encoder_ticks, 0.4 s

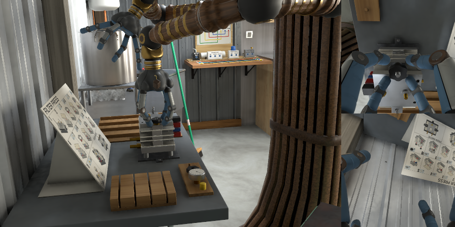R joints 66 87 -79 130 57 -85 15, 701 -305 368, 64 -6 -77, 54 75 39, 150, tips 0 -85 179, 146 0 157, 0 85 179, -146 0 157. L joints 23 90 -102 100 87 -78 -77, 642 -5 146, 0 1 -100, 90 43 0, 53, tips 0 35 178, 35 -1 179, 0 -38 178, -37 0 178. Torso joints 452. Base. Camera 1141 1104 484, -43 -86 -25, -89 46 -4
2799,3034,1146,3525,2700,1080,2216,150,0,-85,179,146,0,157,0,85,179,-146,0,157,2310,3070,885,3186,3043,1156,1168,53,0,35,178,35,-1,179,0,-38,178,-37,0,178,452,0,0,2048

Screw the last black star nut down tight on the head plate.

2797,3036,1148,3525,2702,1078,2216,149,0,-85,179,145,0,158,0,84,179,-147,0,157,2346,3112,912,3225,3080,1143,1267,54,0,36,179,37,0,179,0,-37,178,-38,-1,180,450,0,0,2048
